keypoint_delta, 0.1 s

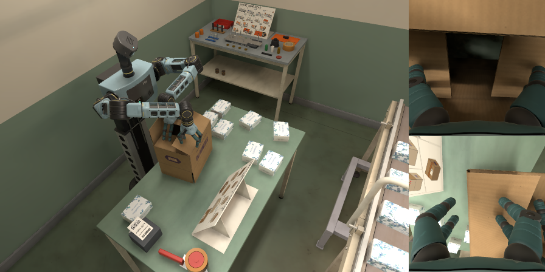R -137 1035 971, 0 100 0, -94 0 34, 73, tips 19 -44 131, 19 45 131, -19 44 131, -19 -43 131. L -246 1077 1106, 4 100 -2, -34 -1 -94, 112, tips 19 92 115, 19 -91 116, -19 -91 116, -19 91 115. Base. Camera 1338, -4 72 70, 100 6 0

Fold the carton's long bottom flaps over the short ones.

R524537492464518514440472521t500496500i500512499m500514499r500495500 L505434499494500503494499503t500502499i500497497m500496496r500503498
